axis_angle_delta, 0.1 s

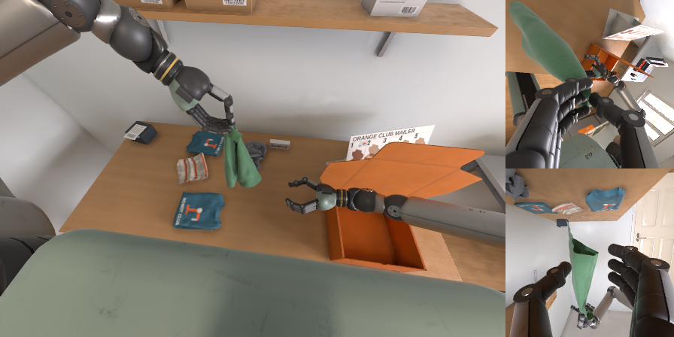R 396 -100 1060, 10 96 -28, -99 8 -7, 52, tips 0 -36 145, 23 34 147, 0 34 147, -23 34 147. L 443 114 1333, -3 -66 -75, 36 -71 61, 0, tips 0 7 143, 23 -5 145, 0 -11 146, -23 -5 144. Base. Head 7 57. Camera 124 9 1632, 53 7 -84, 13 -99 0

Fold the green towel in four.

right position: 0.3 1.3 -0.3; rotation: 0.92 0.27 -0.27 3.7; gripper: 5.2; thumb: 0.0 0.0 0.0; middle: 0.0 -0.1 0.0; ring: 0.0 0.0 0.0
left position: 0.0 0.2 1.3; rotation: -0.31 -0.03 -0.95 4.7; gripper: 0.0; thumb: 0.0 -0.4 -0.2; index: 0.0 0.0 0.0; middle: 0.0 0.6 -0.2; ring: 0.0 0.0 0.0
base: 0.0 0.0 0.0
head: 0.1 0.0
